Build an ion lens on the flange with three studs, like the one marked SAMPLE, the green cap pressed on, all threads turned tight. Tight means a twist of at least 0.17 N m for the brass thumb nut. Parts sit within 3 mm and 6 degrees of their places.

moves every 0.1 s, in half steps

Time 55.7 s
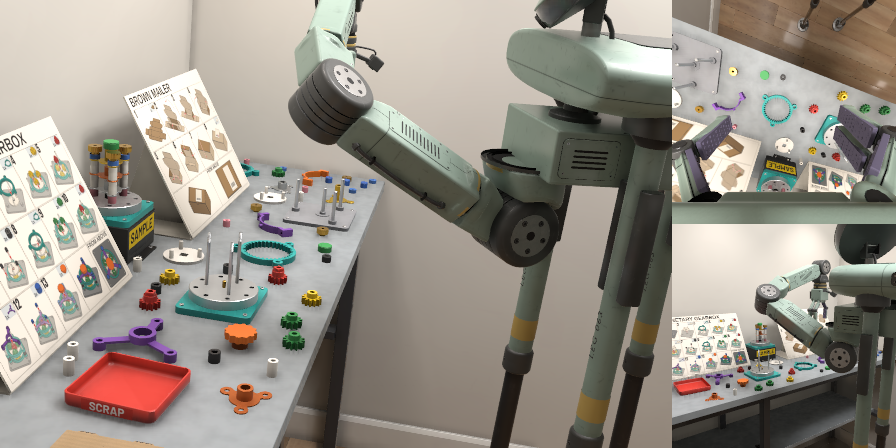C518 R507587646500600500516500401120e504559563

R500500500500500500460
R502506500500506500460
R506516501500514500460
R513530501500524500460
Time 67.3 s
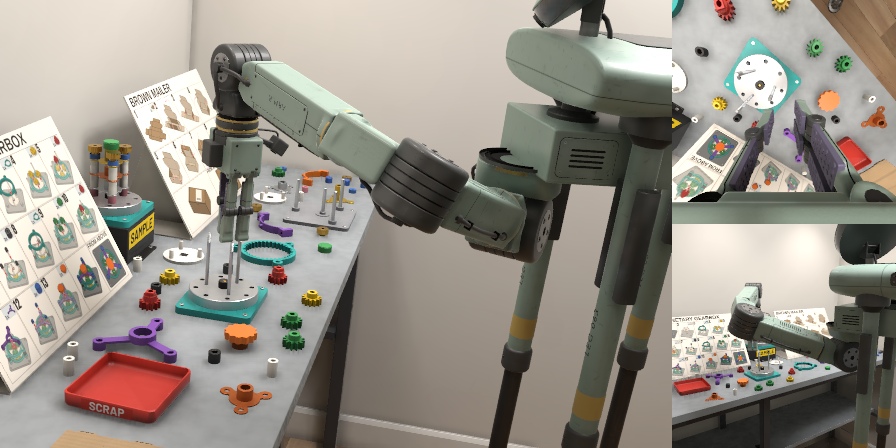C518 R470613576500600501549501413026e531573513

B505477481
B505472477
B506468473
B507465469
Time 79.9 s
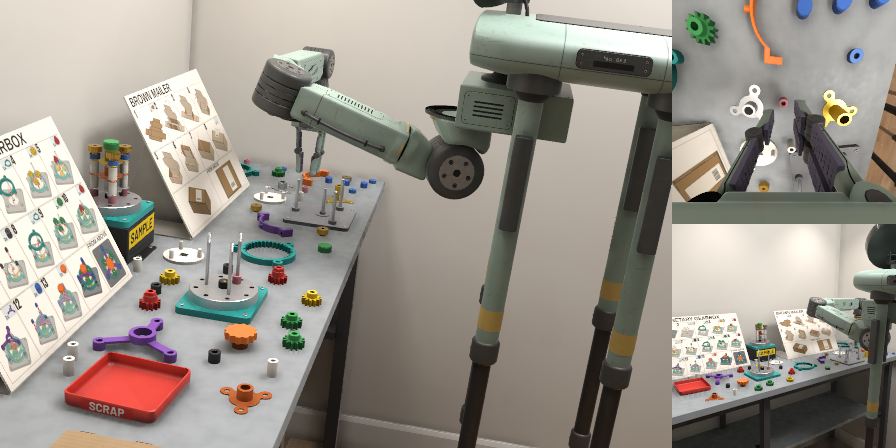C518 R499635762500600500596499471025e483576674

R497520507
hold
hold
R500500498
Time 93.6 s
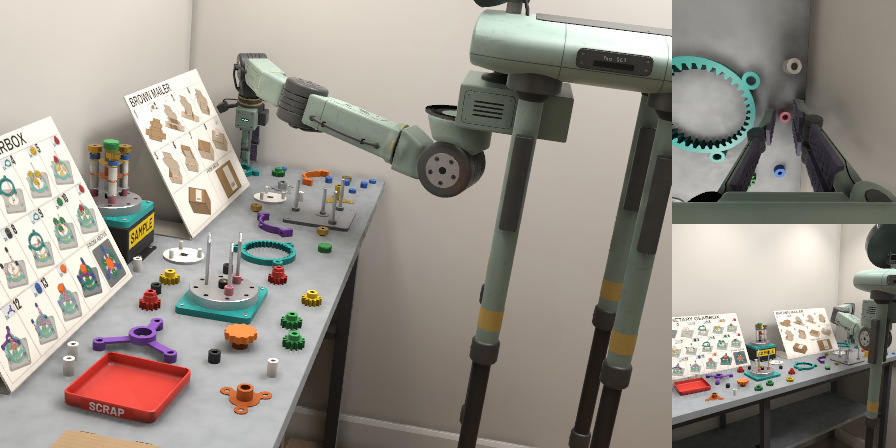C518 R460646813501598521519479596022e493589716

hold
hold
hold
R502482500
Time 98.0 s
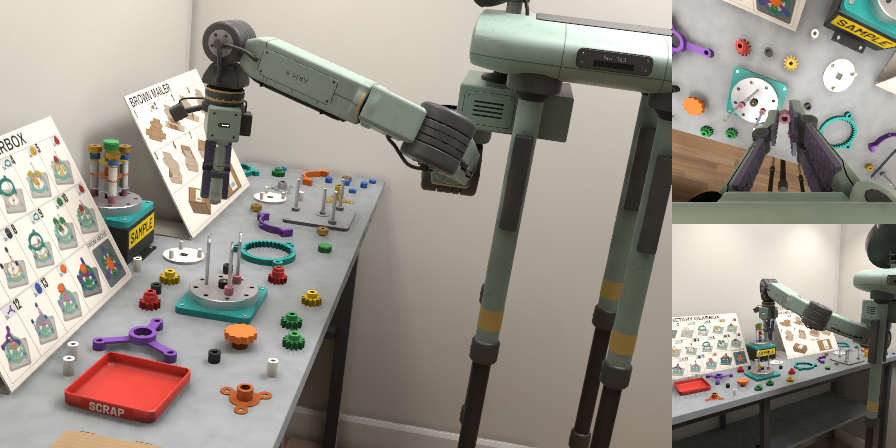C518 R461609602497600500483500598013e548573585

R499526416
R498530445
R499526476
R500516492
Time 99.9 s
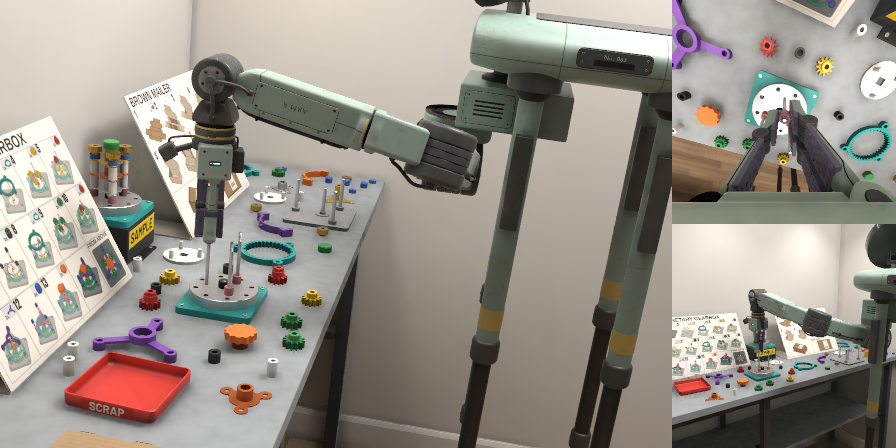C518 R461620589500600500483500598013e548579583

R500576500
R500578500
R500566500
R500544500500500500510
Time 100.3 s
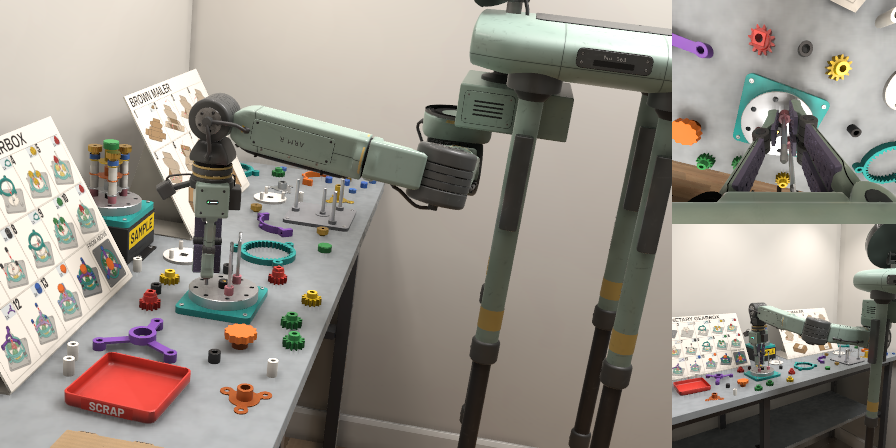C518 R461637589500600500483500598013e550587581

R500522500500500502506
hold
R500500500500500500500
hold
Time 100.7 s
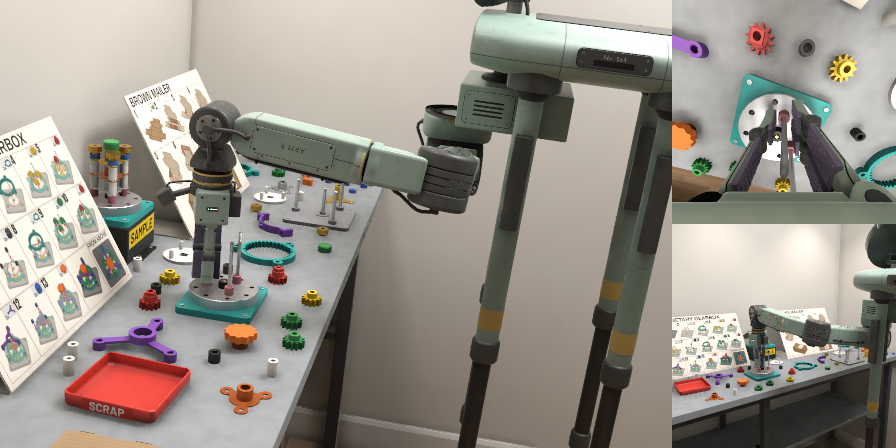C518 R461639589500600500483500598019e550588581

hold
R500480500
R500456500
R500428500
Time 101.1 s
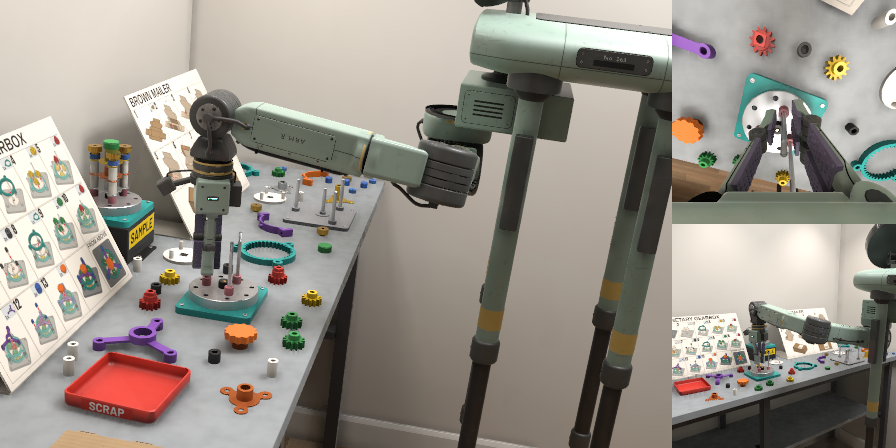C518 R461634589500600500483500598019e550586581

R500406500
R500398500
R501406504
R503422522500504500500
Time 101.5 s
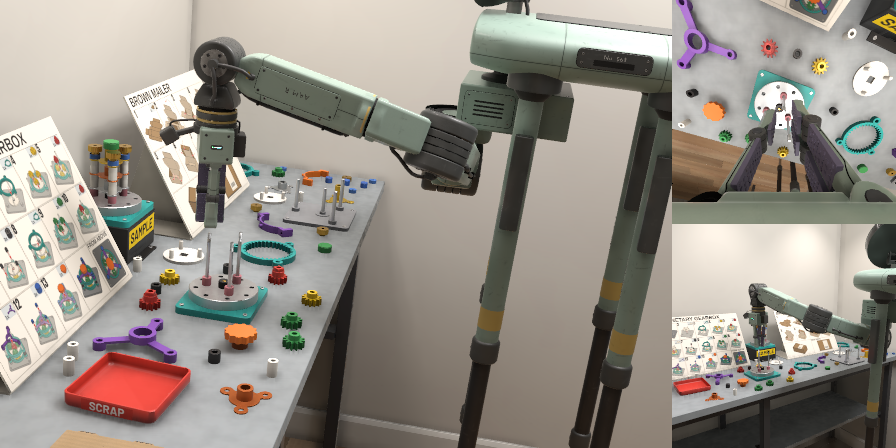C518 R461614590500600500483500598019e548576584

R504438544500508500512
R510462572500510500500
R514476595500512500500
R514488606500512498500
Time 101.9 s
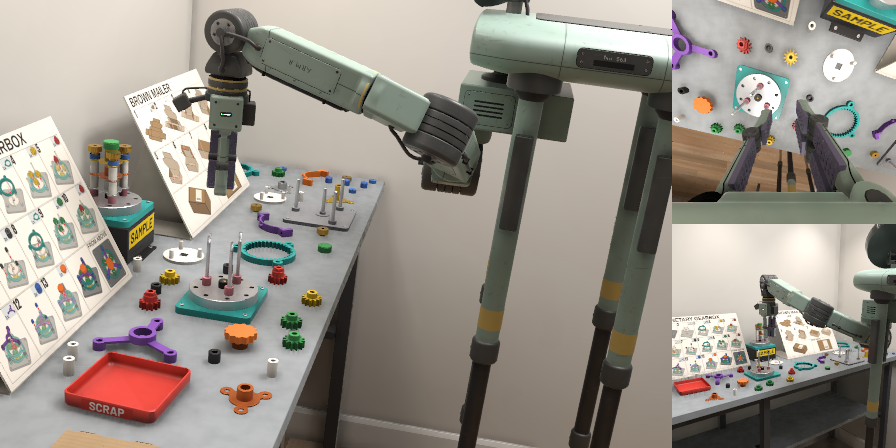C518 R463604607500600499491501600031e548570587

R515494609501512498500
R515500609502512500500
R515504609502512500500
R515506607502512500500
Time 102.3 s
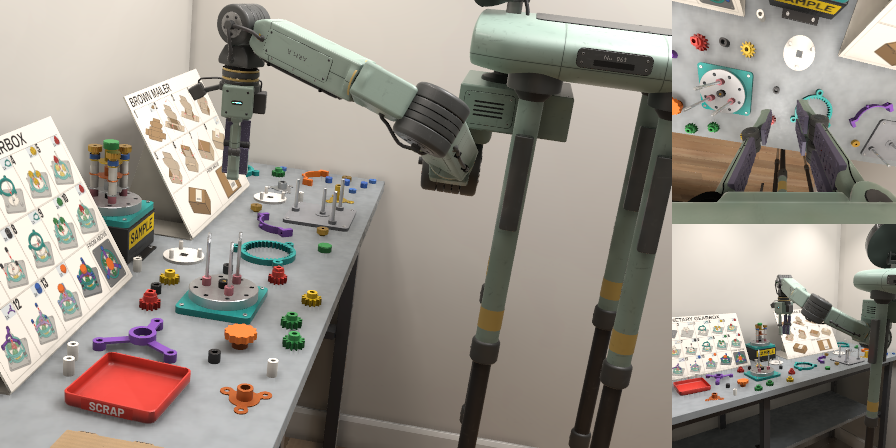C518 R466604627500600499499501600031e544567589

R515508609502514500500
R515510609502514500500
R515512607502512500500e447510518
R515512607500512500500e433524520
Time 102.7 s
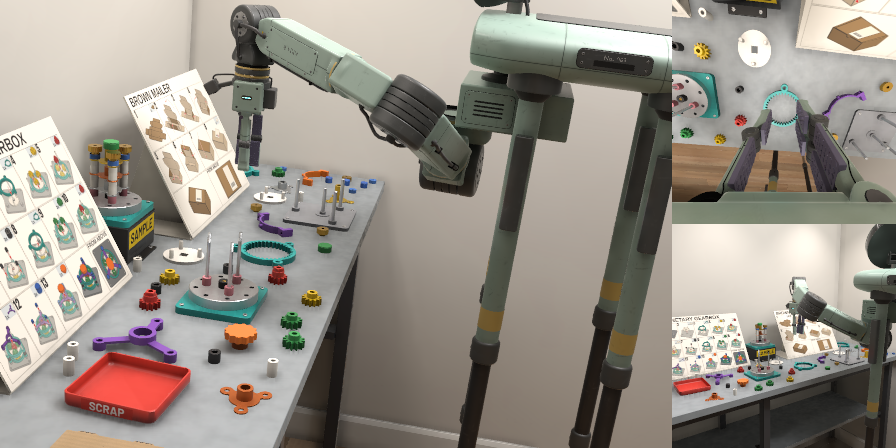C518 R470605651500600500509500600031e535566593

R515514607502512500500e434512527
R516516605502512500500e443494536
R517516609502512500500
R515516607500514500500
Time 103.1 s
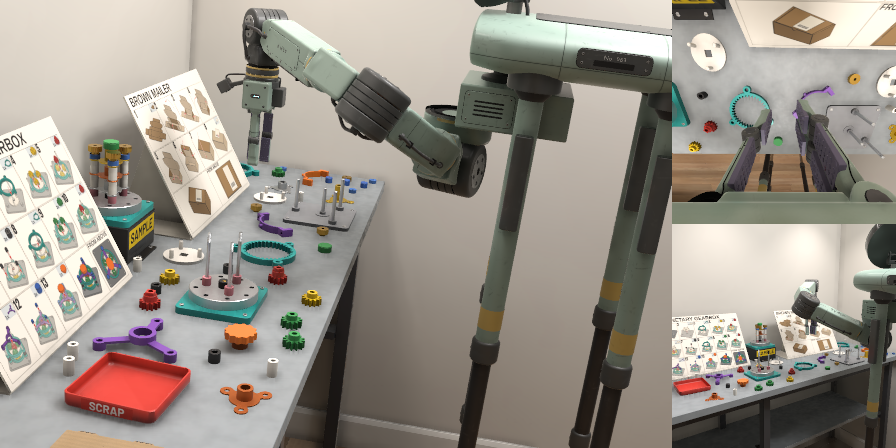C518 R473609677500600500519500598031e522566601

R515518607500514500500e437492556
R514520606502512500500e425518556
R514520606502512500500e424522563
R515522609502512500500e433508573
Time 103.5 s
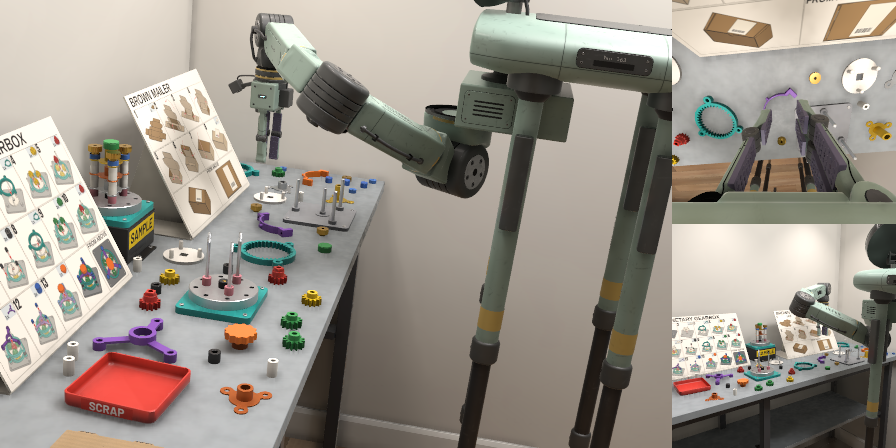C518 R477613700501600499528501596031e506567614

R514522606502512501500
R514522606502514501500e447500582
R514524606502514501500e438528588
R514526604500512500500e443532591
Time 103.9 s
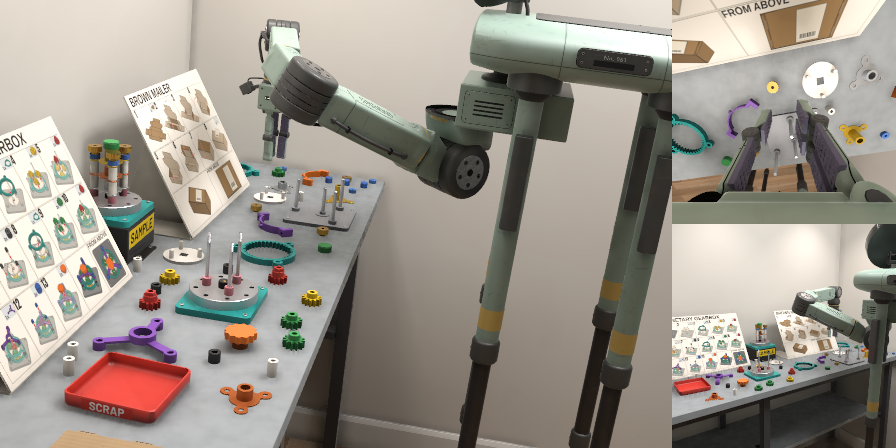C518 R480618723500600500538500593031e493568632

R516530607500512500500e455520597
R514532606502512501500
R513534602502512501500
R513540600502512500500
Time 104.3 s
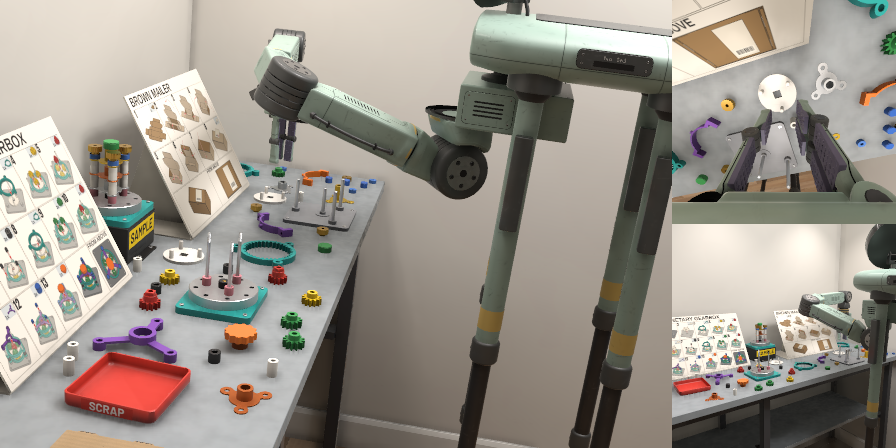C518 R483625743500600499545500589031e485571653

R514546597502514500500
R512552586502514501500
R507554568502512501500
R504548542502508500500
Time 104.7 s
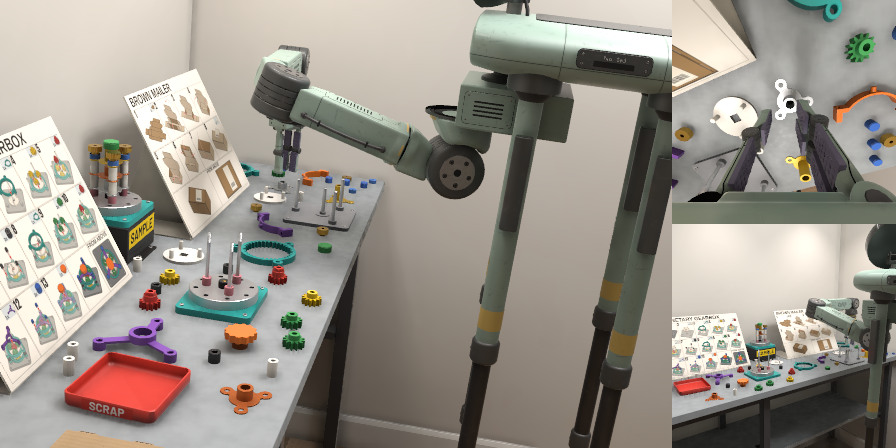C518 R486637763500600500554500584031e482577672

R500534516500504500500
R499516502500502502500
hold
hold
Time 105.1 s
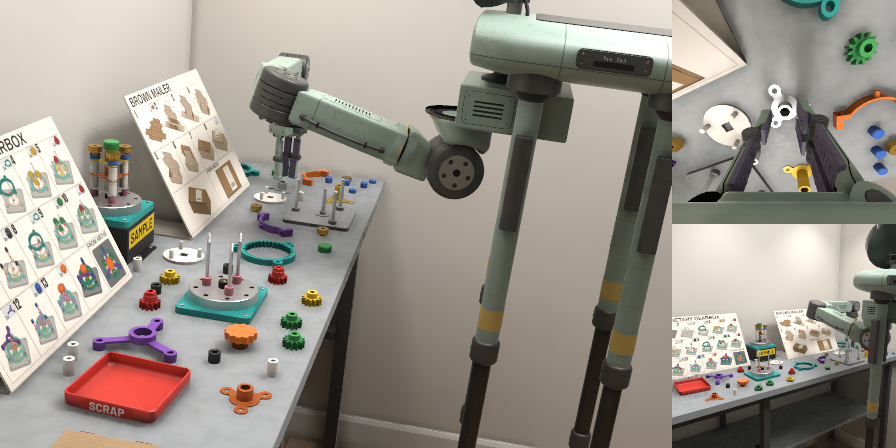C518 R486640764500600500555501583031e482579674

R500500500
hold
R500508500
R500520500
R500524500
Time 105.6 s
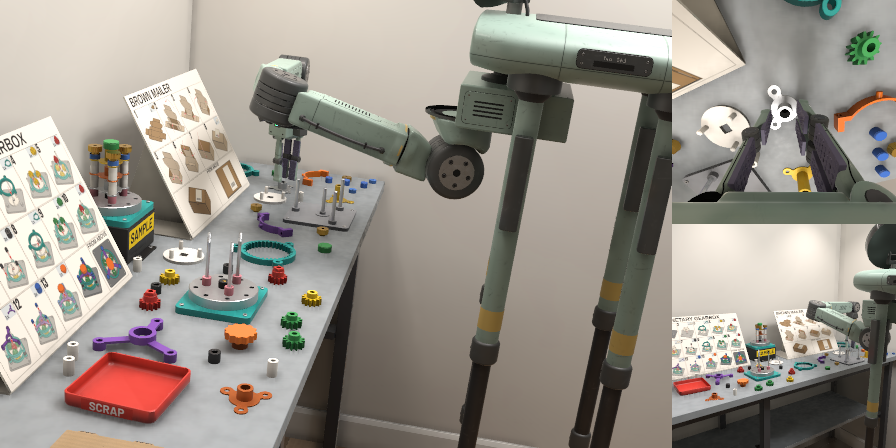C518 R486642764500600500555500583031e481580674

R500522500
R500514500502500500483
R500508500
R500504500
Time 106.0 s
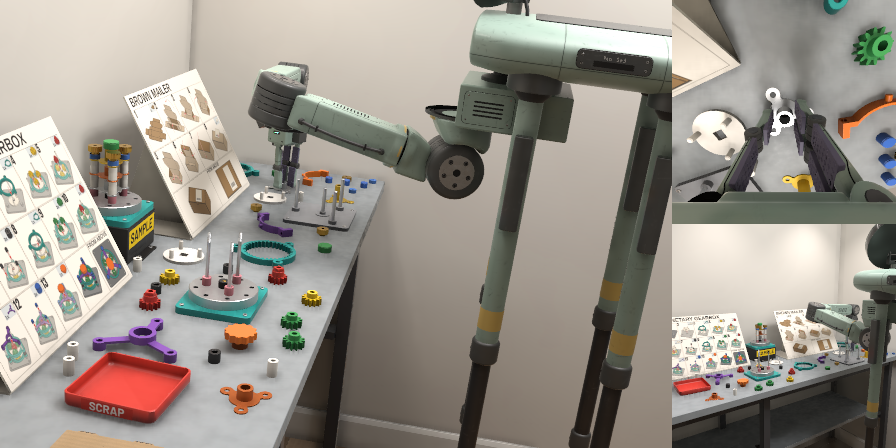C518 R486645764500600500555500583023e481581674

hold
hold
hold
hold
R500480500
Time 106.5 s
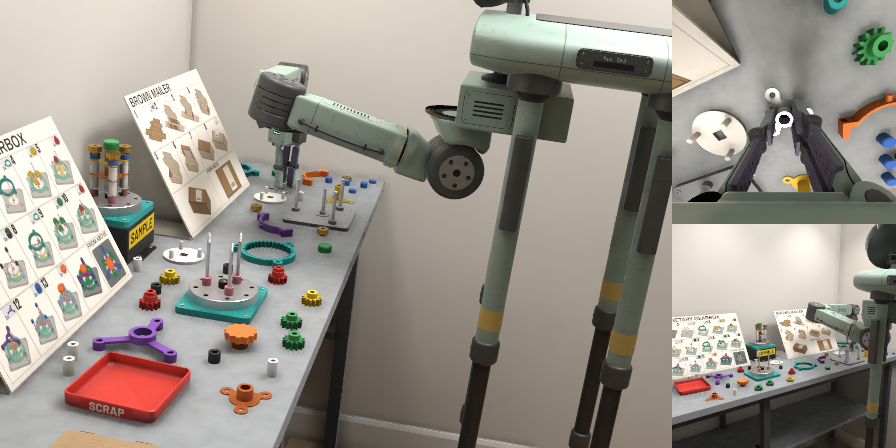C518 R486646764500600501555500583020e481581674

R501454496500502500500
R498424484500504500500
R496406466498508500500
R494406446498510500500e510466455
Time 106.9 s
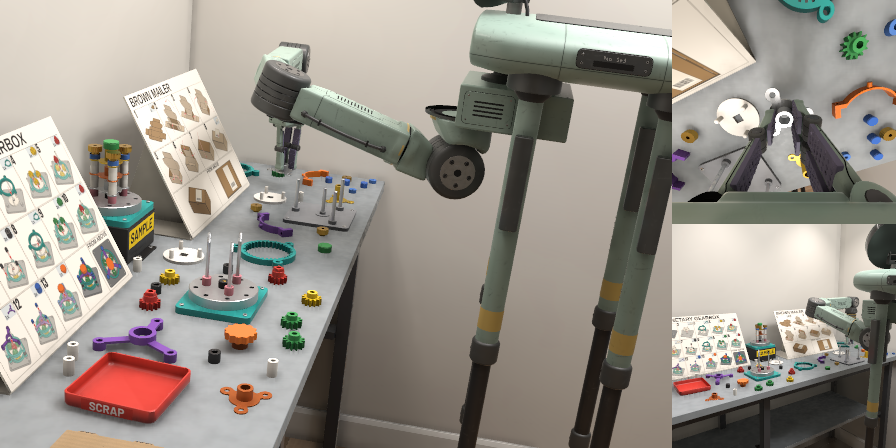C518 R485634762500600501557500582020e483574670

R492414430500512500500e510474438
R489426416500514498500
R489438406498514499500
R486450396498514499500
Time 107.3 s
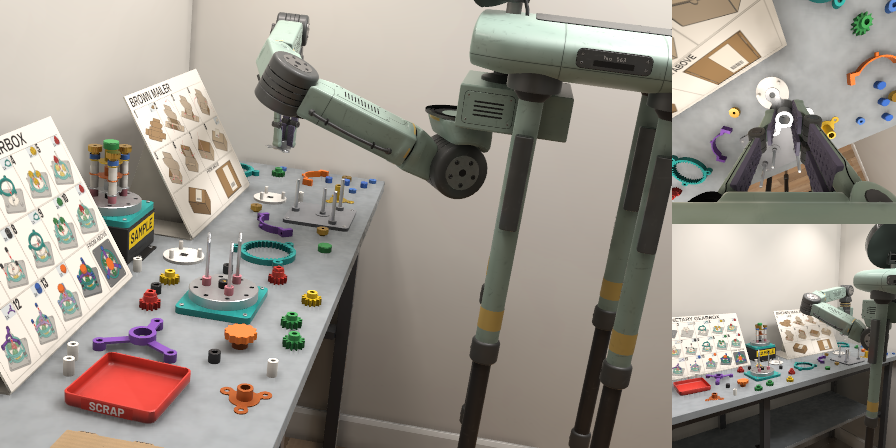C518 R483614743500600501565500576020e486569654

R488462394498512500500
R488476396500512500500
R489490406500512498500
R491508434498510499500
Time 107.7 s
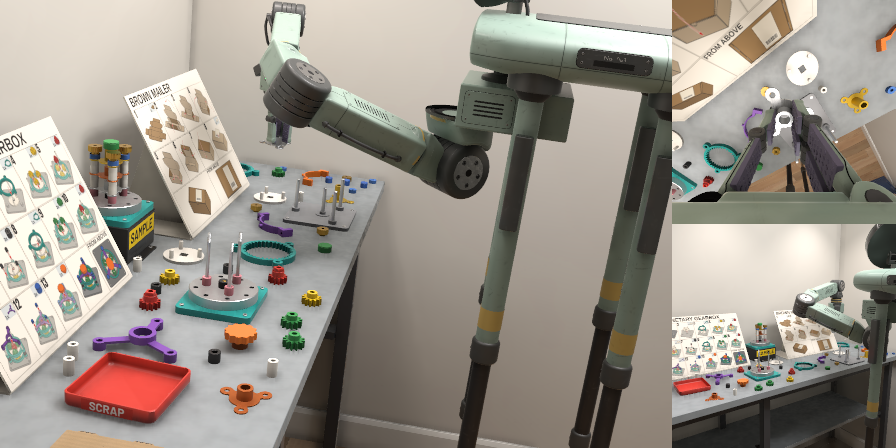C518 R481609721500600501572499569020e491571634

R496520466498506499500
R499518488498504500500
hold
R500500500500500500500
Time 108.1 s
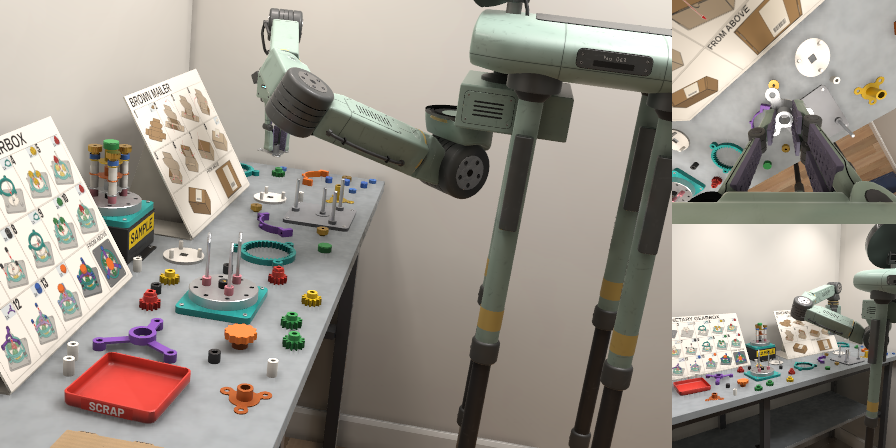C518 R480612717500600500574500567020e492573630

hold
B500501501
B502504509
B504511523
B507518539
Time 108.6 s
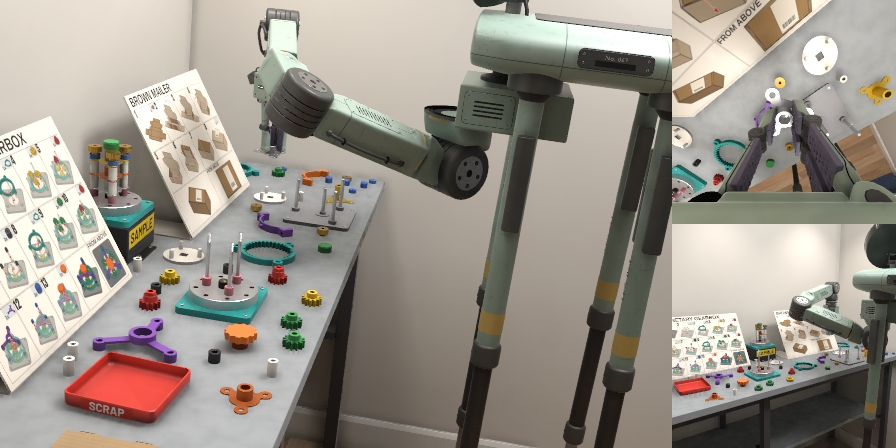C518 R477612711500600500572500569020e492573625

B509524551
B511529561
B512531565
B512532568
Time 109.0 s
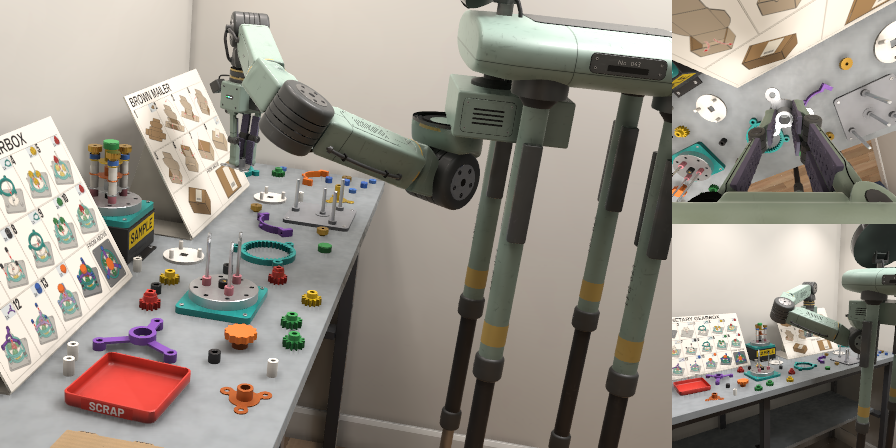C518 R463612675500600500559500581020e492573592

B511530563
B509526554
B507519541
B505512527
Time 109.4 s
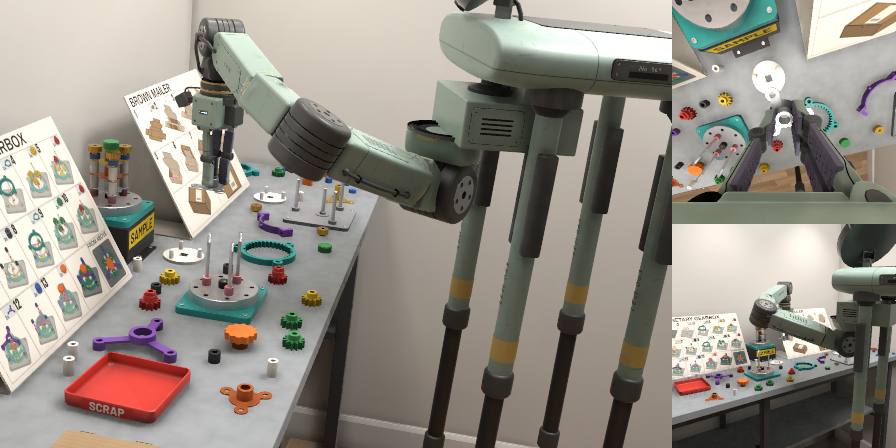C518 R456612637500600501545499589020e498573561

B502505512
hold
hold
hold
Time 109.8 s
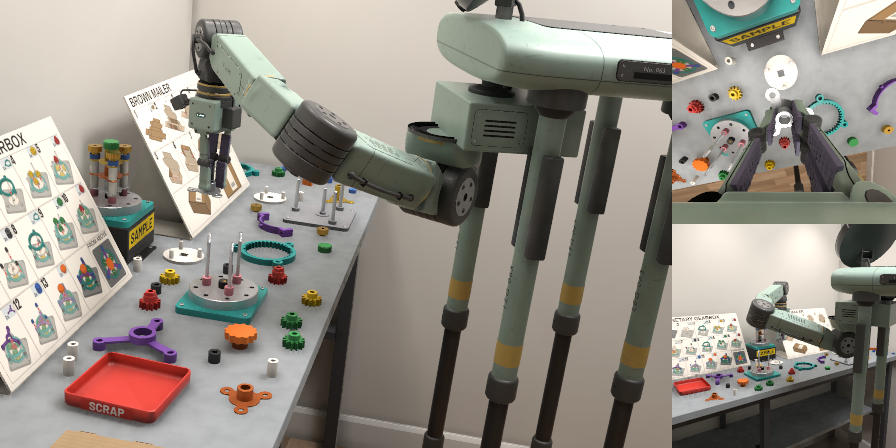C518 R456612633500600500543500590020e499573557

hold
hold
hold
R504500483500504500500
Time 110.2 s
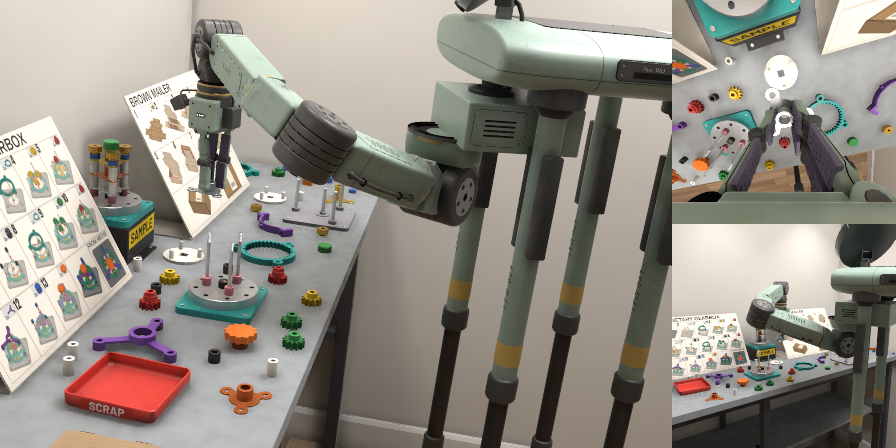C518 R455612633500600500544500590020e499573557

R510500463500508500500
R519500438500510500500e552500459
R524500418500512500500e575492450
R528498407500514500500e579504449
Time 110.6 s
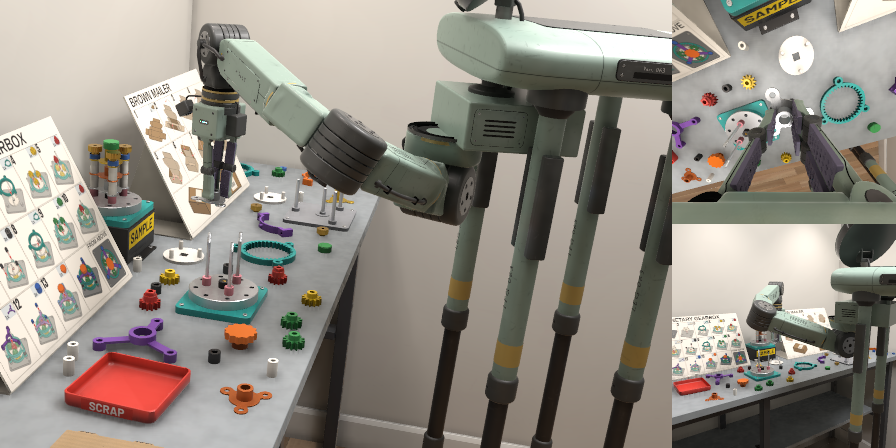C518 R459612621500600500550500587020e509573549

R529496401500514498500e584502454
R527496402500514498500e590494461
R527498405498512500500e585502466
R525502414498512500500e580500473
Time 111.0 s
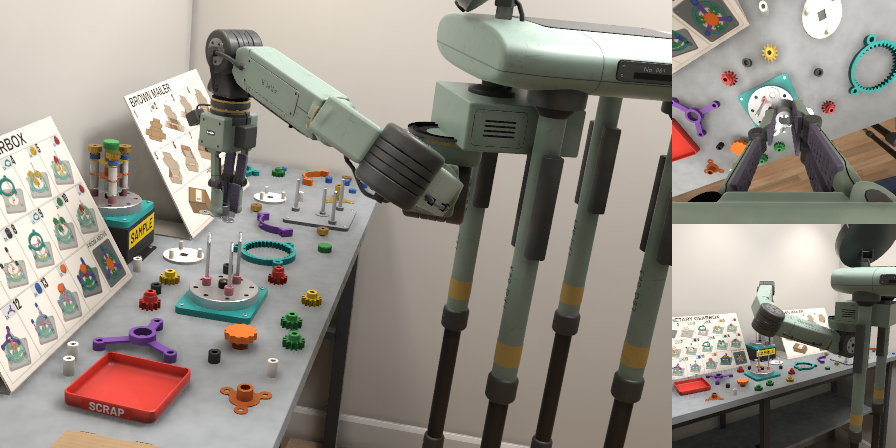C518 R466611598499600500559500581020e528574540

R520508426500512498500e568496482
R513514450500510498500
R506516474498506500500
R504512489
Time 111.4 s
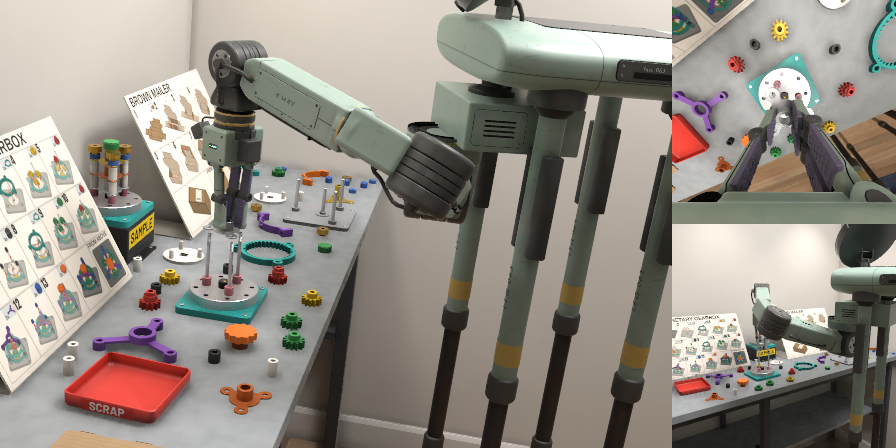C518 R468614588500600500564500577020e539576537

hold
R500500500500500500500
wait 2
R500504500
R500510500
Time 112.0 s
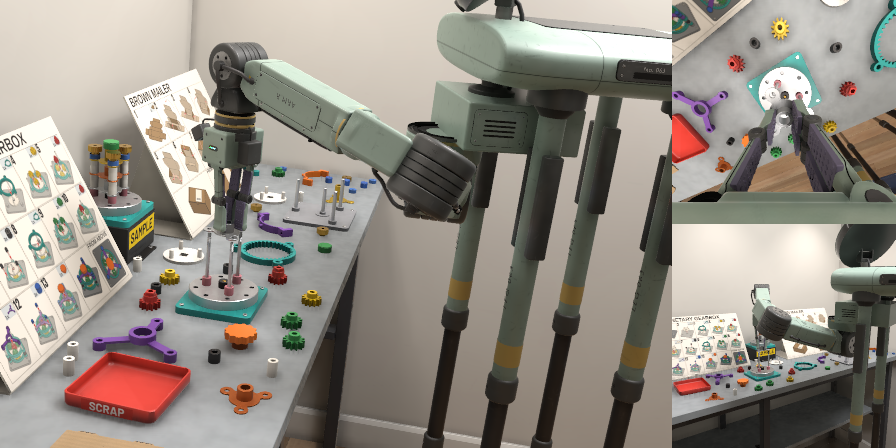C518 R468615588500600500564500577020e539576536

R500516500
R500520500
R500536500
R500550500
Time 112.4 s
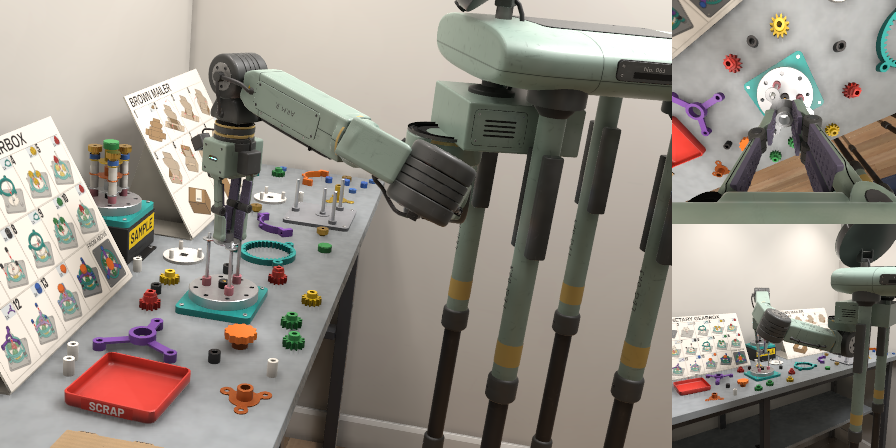C518 R468620588500600500564500577020e539579536

R500558500
R500560500
R498550500
R498538500500500500510
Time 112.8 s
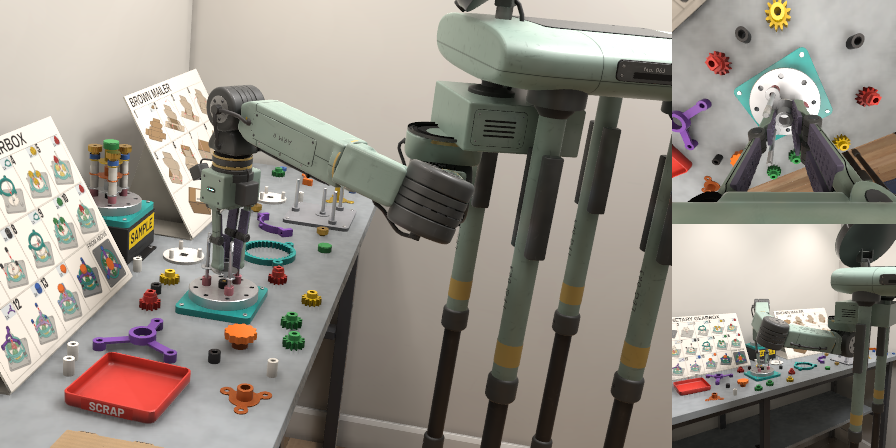C518 R468632588500600500564500577020e540584534

R500520500500500500506
hold
R500500500
hold
hold
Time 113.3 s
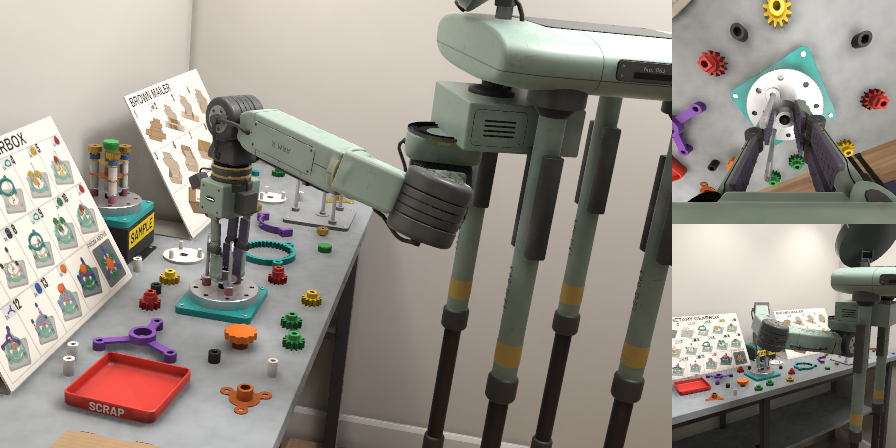C518 R468635588500600500564500577026e540586534

hold
hold
hold
R500500502
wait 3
R500480500
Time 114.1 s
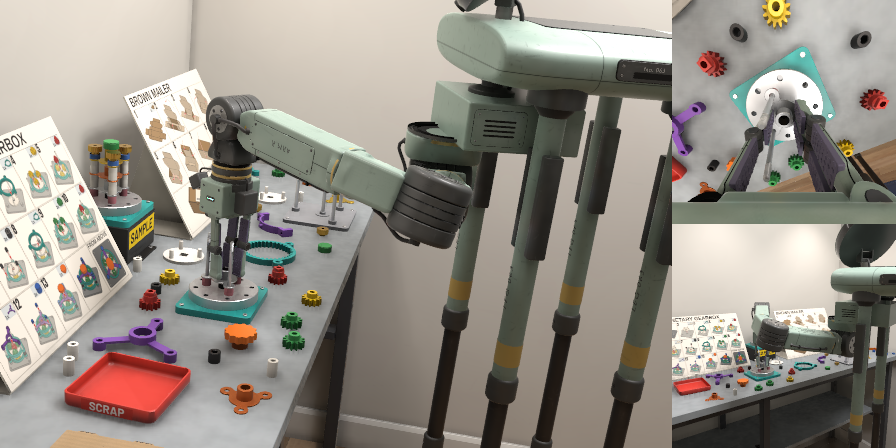C518 R468635588500600500564500577026e539586534

R500456500
R500428500
R500408500
R500402498500494500500
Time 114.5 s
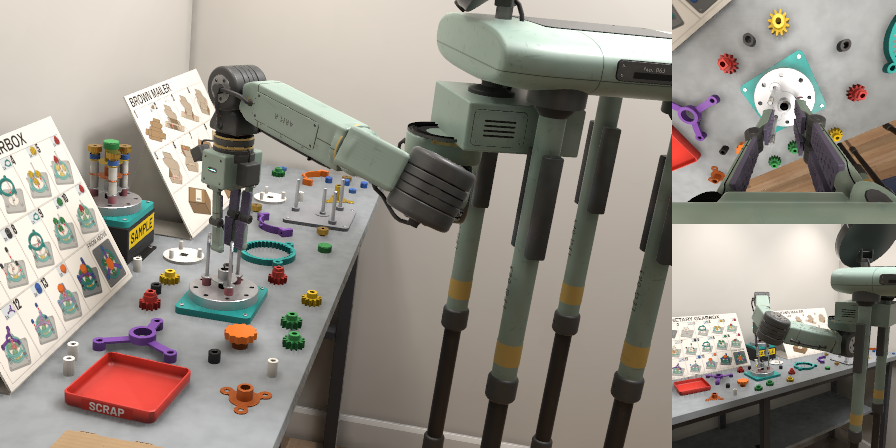C518 R468623588500600500564500577026e539579536

R494410493500488500500
R481432472500482500500
R467458446500480500500
R454486426500478500500
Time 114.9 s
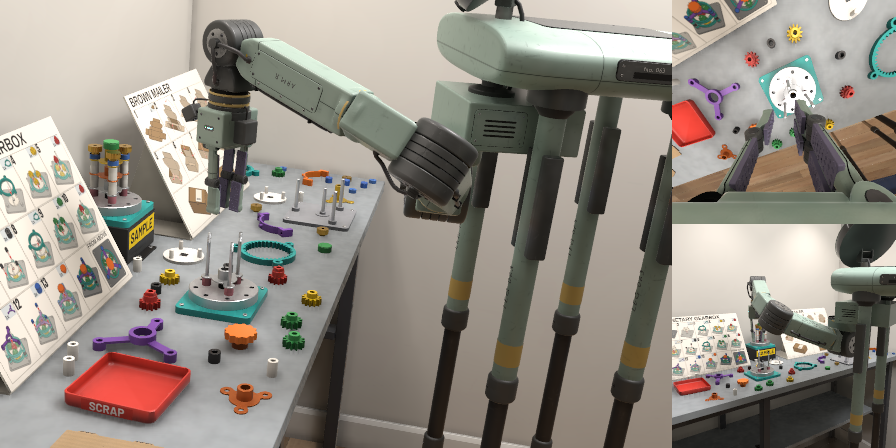C518 R465605582500600500555500584026e539571538

R445506414500478500500
R442522411500478500500
R443532413498480500500
R445536414498480500500
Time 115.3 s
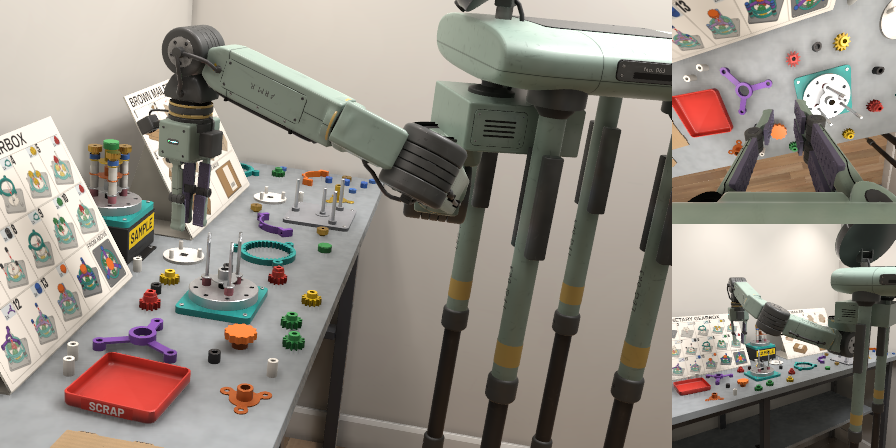C518 R454608566500600501542499591026e535573538

R445540412498478500500
R445544414499478502500
R443546415499478502500
R446548416498480500500
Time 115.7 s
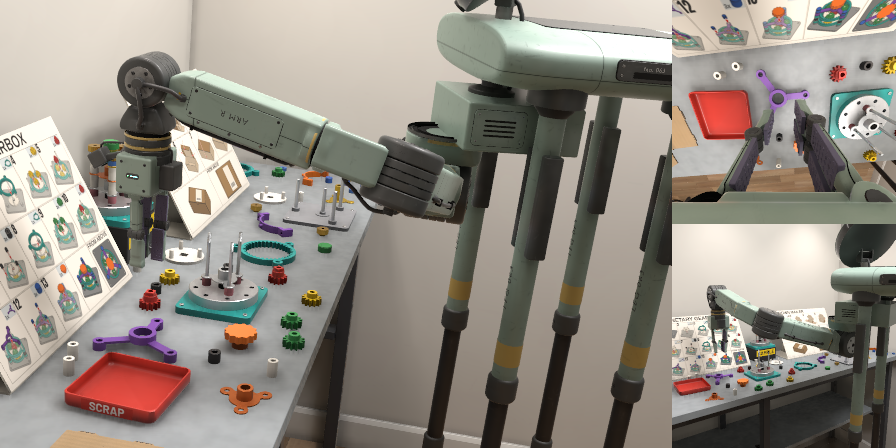C518 R441617545500600501525499597026e528578539

R446550418498480500500
R449554419499478502500
R449556421497478503500
R453558429496478501500
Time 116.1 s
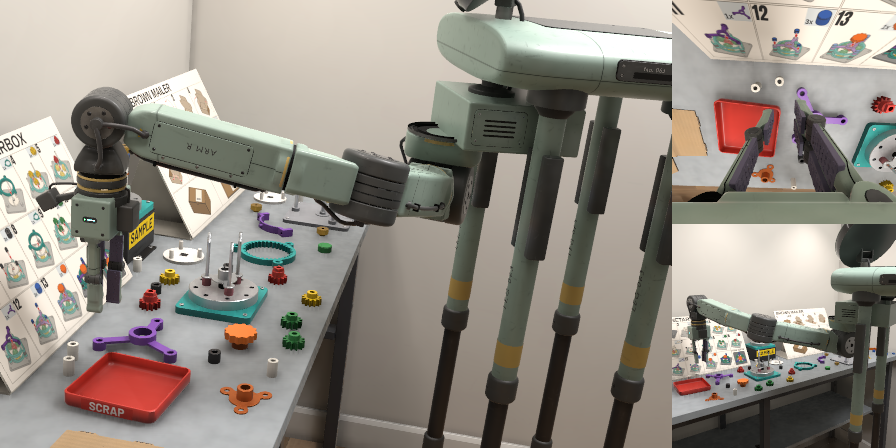C518 R430628528500600501510499600026e517583541

R462556441498480500500
R475548461499486502500
R485536479498490500500
R494518491
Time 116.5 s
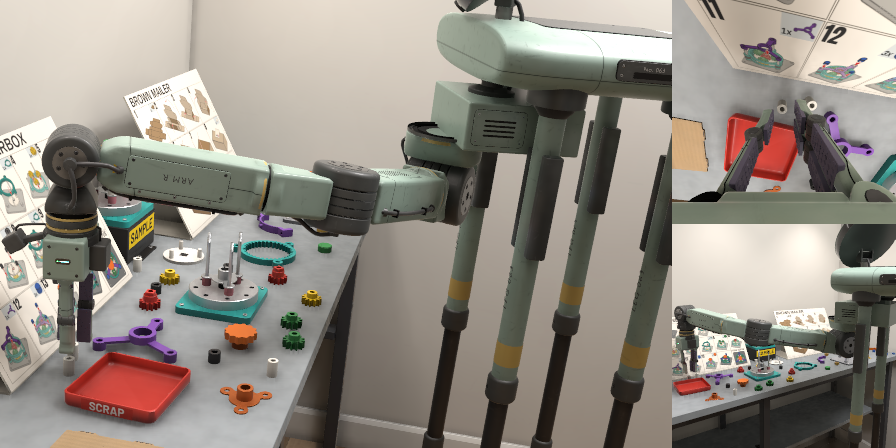C518 R424638519501600501498499600026e510589545

R498506499
R500502500499500502500
hold
hold
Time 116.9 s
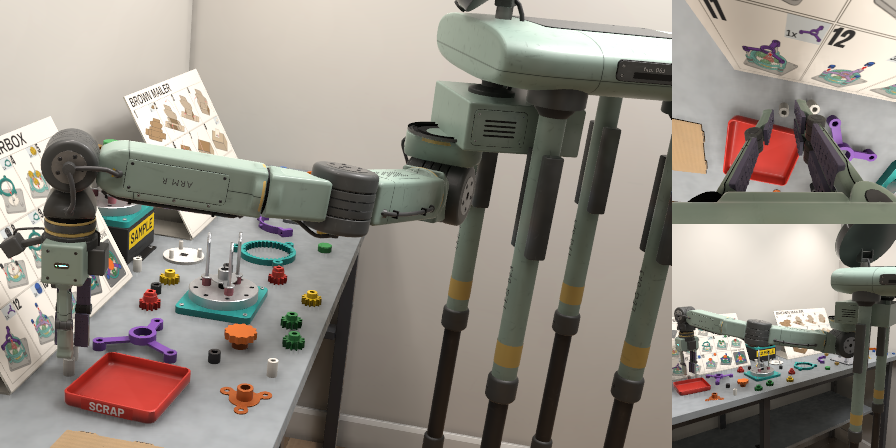C518 R424639519500600500498500600026e510589544

R500514500
R500526500
R500528500
R500520500500500500483
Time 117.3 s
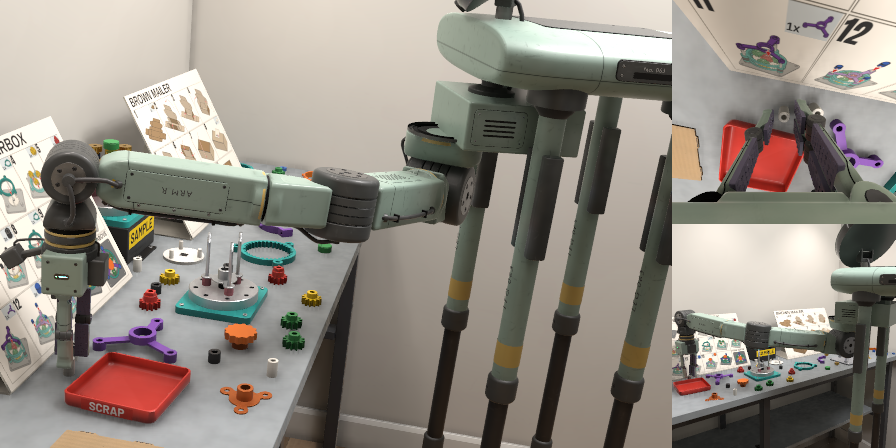C518 R424643519500600500498500600026e510591544

R500512500
R500506500
R500502500
hold
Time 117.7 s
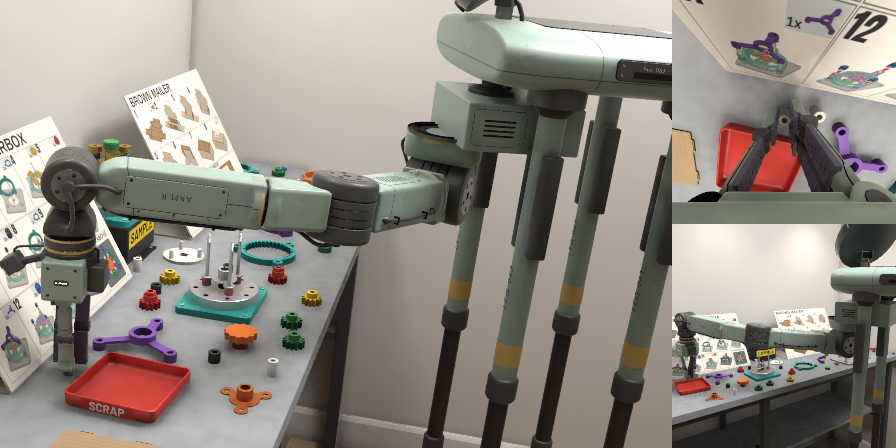C518 R424645519500600500498500600013e511592543

hold
hold
hold
R500482500
R502460501
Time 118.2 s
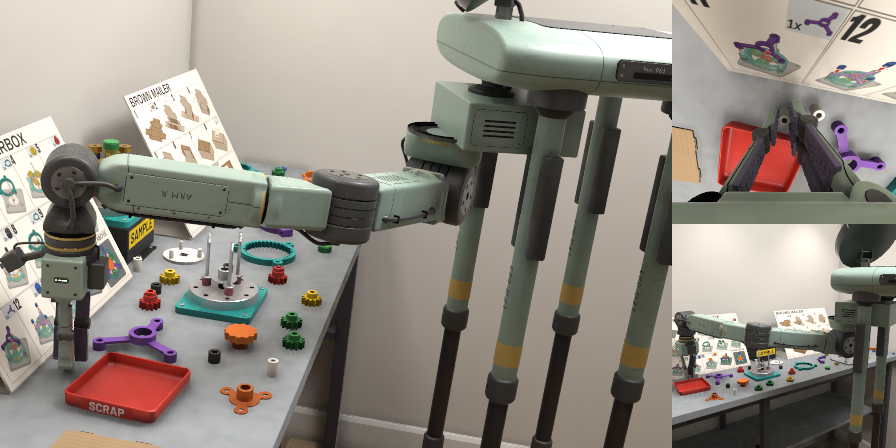C518 R424642519500600500498500600013e511591544

R507430511
R512414524500498500500
R522414544500496500500
R533430562500494498500
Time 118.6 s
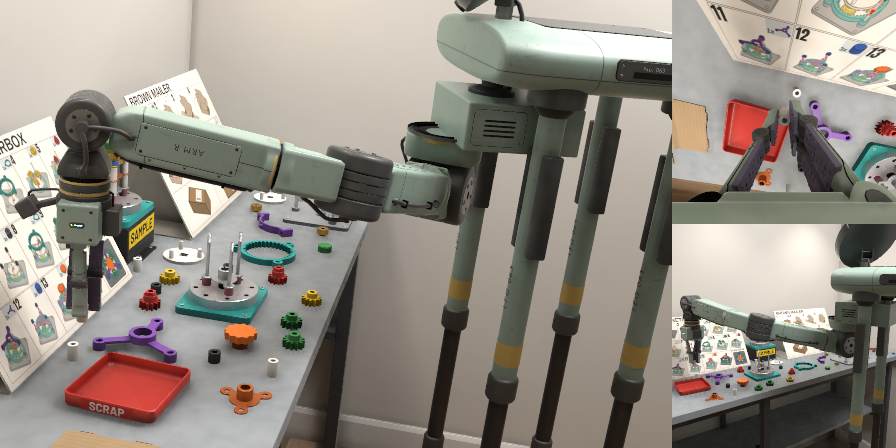C518 R427627524499600499496500600013e514583544

R540444575501494498500
R544454584
R547464588502496500500
R548472592502494500500
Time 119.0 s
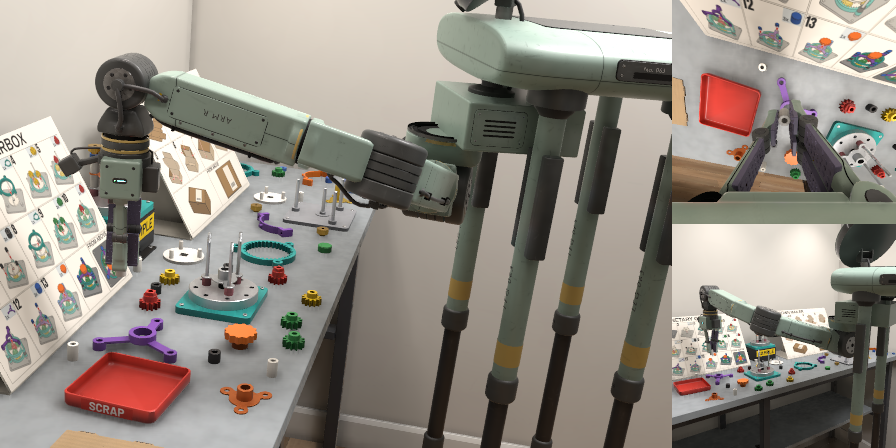C518 R437616544499600499492501600013e524576541

R549478595502494500500e535490490
R548482594501494498500
R551486595
R549490595504496499500
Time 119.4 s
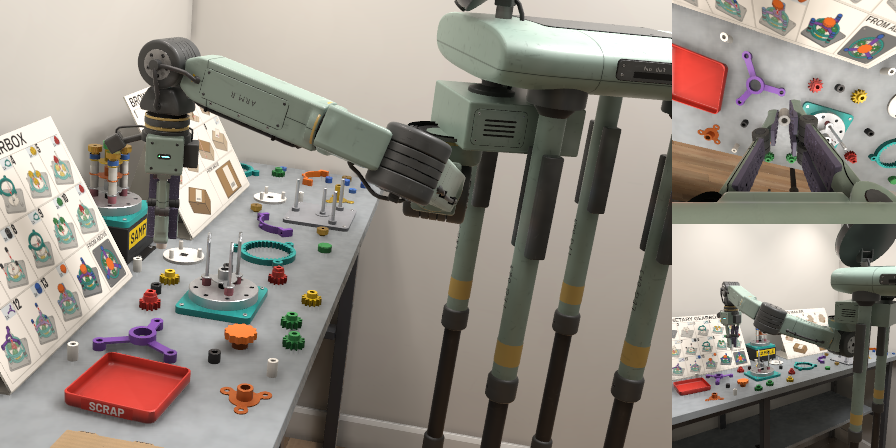C518 R448612564500600499488501599013e531573539

R549492595504494499500
R548496592502494500500
R545502588502494500500
R541506579
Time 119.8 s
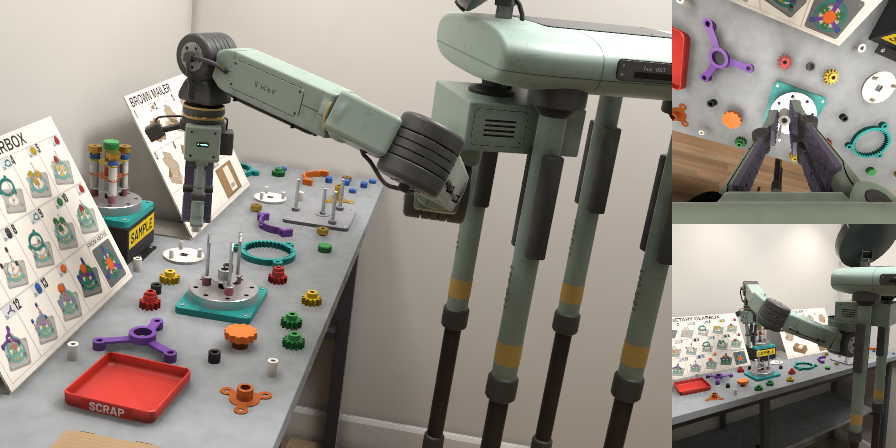C518 R458612583499600499484501599013e535569540

R530510557501496498500
R515512531
R506510515
hold
